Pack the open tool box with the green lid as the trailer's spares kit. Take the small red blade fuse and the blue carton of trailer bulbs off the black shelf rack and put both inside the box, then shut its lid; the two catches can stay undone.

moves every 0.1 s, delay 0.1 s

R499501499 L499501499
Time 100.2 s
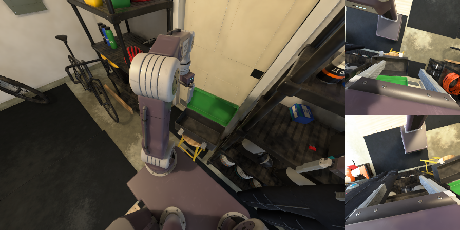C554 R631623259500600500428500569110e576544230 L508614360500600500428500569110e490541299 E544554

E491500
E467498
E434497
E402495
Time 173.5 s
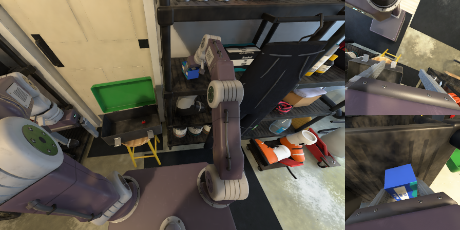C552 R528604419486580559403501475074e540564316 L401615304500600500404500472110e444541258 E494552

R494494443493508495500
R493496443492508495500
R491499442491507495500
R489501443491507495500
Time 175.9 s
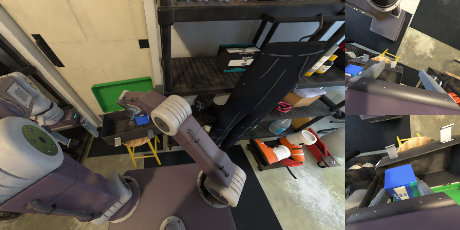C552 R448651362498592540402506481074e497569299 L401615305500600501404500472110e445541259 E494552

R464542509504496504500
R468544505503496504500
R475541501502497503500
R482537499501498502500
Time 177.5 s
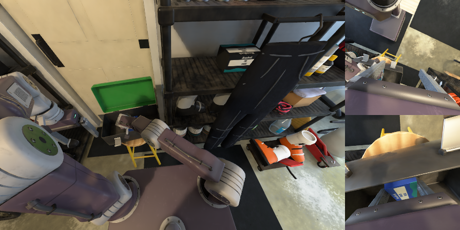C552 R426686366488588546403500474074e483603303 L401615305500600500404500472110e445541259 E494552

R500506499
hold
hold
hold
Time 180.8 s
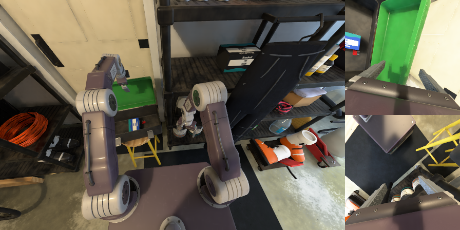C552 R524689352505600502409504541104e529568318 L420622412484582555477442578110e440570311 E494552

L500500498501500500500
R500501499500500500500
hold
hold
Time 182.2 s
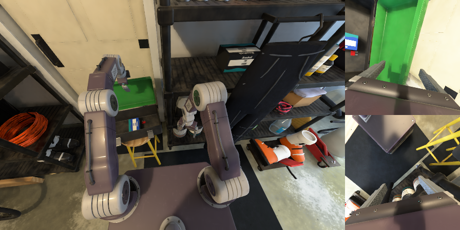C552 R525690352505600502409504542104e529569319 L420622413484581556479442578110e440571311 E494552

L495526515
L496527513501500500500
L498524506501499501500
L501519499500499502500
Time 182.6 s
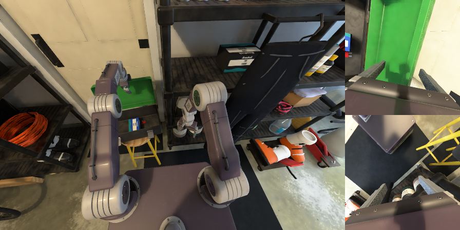C552 R525690352505600502409504542104e529569319 L418633419485581557479441578110e439580317 E494552

L502512493500499502500
L503506489500498502500
L504501486500498502500
L505498485499498503500
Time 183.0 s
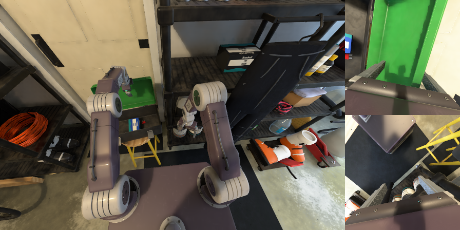C552 R525690352505600502409504542104e529569319 L419637417481580556479441578110e440578316 E494552

L505497484499498503500
L505496484499498502500
L505494484499499502500
L504494484499499502500
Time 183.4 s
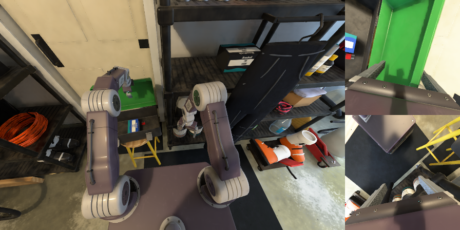C552 R525690352505600502409504542104e529569319 L421635411477580555479441578110e443570311 E494552

L504494484499499502500
L504494484499498502500
L505494484
L506493482500499502500
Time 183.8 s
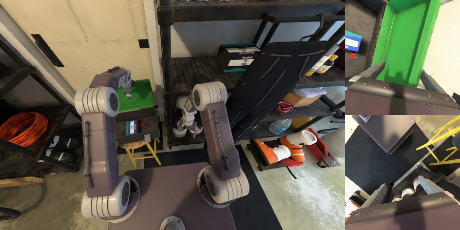C552 R525690352505600502409504542104e529569319 L422632405474580554479441578110e445564307 E494552

L506492480499498503500
L505491478499497503500
L506491476500497503500
L506491475500497504500
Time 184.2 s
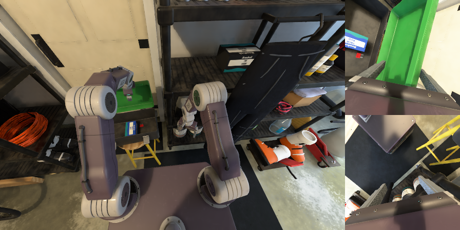C552 R525690352505600502409504542104e529569319 L424628396469579553479440577110e447558300 E494552

L506493477500498504500
L505496480500498503500
L503499488
L501500495500499501500
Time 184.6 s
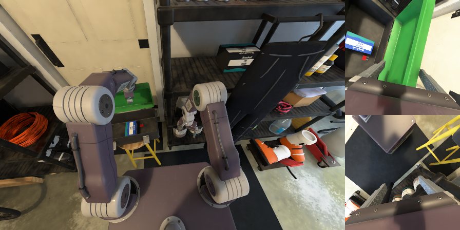C552 R525690352505600502409504542104e529569319 L427625388464577553479438576110e450552293 E494552

hold
hold
L502499490499499501500
L505497481499499503500
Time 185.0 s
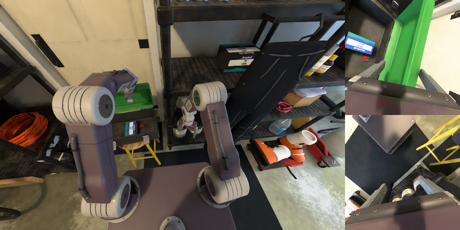C552 R525690352505600502409504542104e529569319 L427625387463577552479438576110e450552292 E494552

L507497474500498504500
L507499470500498505500
L508504467499497505500
L509509466499497506500
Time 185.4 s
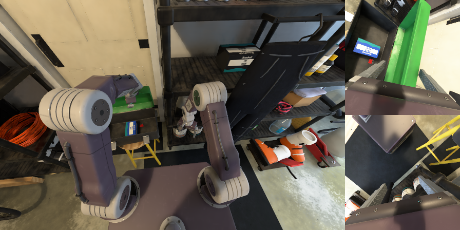C552 R525690352505600502409504542104e529569319 L430624376457574551482437576110e452548285 E494552

L508516466500497505500
L507522467500497504500
L506528470499497503500
L506531474499497503500
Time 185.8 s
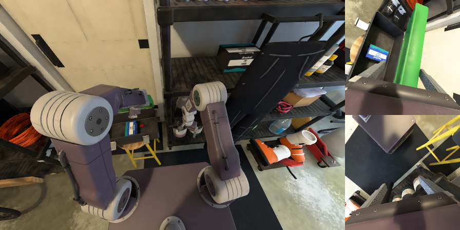C552 R525690352505600502409504542104e529569319 L433631362450571549483436575110e455546280 E494552

L506533476500497503500
L505534478500497503500
L504534481500497502500
L504533484500498502500
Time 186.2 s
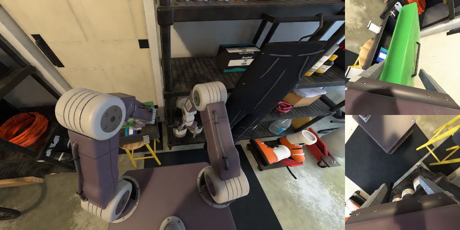C552 R525690352505600502409504542104e529569319 L435644353445568547483435574110e460548284 E494552

L504531487
L503528489499499501500
L503520487
L503513483
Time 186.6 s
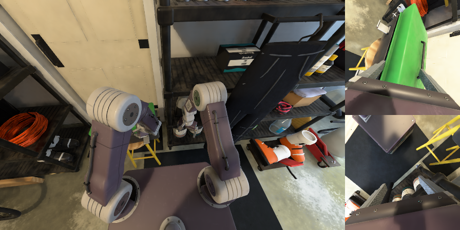C552 R525690352505600502409504542104e529569319 L437656348442567546483435574110e466554292 E494552

L503507482
L502503483
L501502490
L500502496
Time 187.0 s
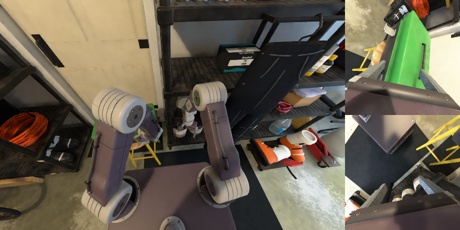C552 R525690352505600502409504542104e529569319 L438658341442567546483435574110e468554292 E494552

hold
hold
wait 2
L499502500
hold
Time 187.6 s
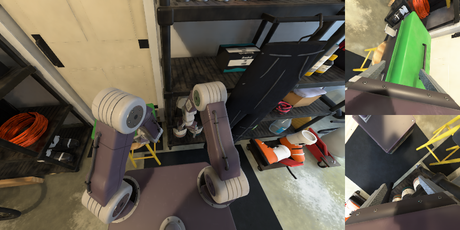C552 R525690352505600502409504542104e529569319 L438658341442568546483435574110e468554291 E494552

hold
hold
L499490498
L499476498
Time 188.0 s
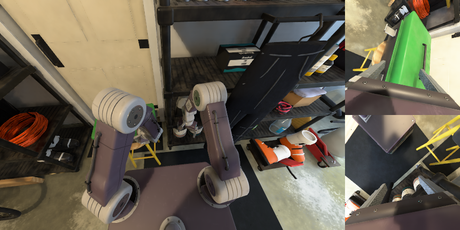C552 R525690352505600502409504542104e529569319 L438658341442568546483435574110e468554291 E494552

L499466498
L498461497
L498461497
L498464498
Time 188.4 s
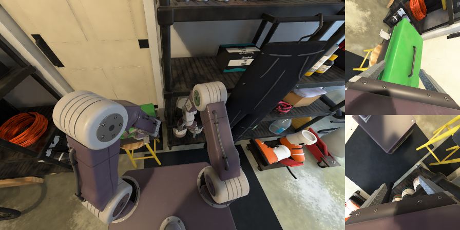C552 R525690352505600502409504542104e529569319 L438642340443568546483435574110e462546279 E494552

L498470499
L498477499
L499488499
hold
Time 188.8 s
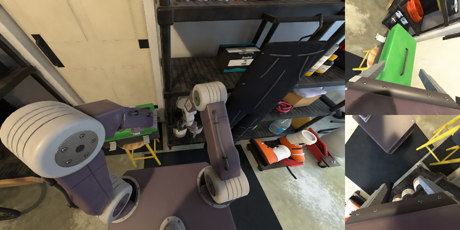C552 R525690352505600502409504542104e529569319 L437630340443568546483435574110e456542268 E494552

L500501499
L500501499
hold
hold
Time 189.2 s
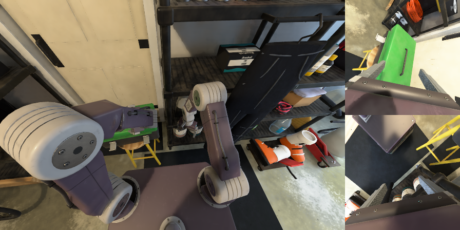C552 R525690352505600502409504542104e529569319 L437630340442568546483435574110e456542267 E494552

hold
hold
hold
hold
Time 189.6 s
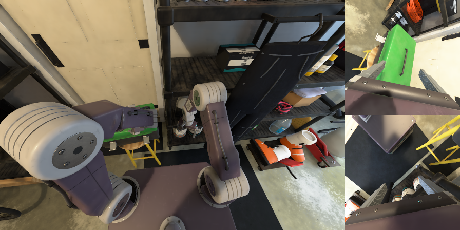C552 R525690352505600502409504542104e529569319 L438630340442568546483435574110e456542267 E494552

done
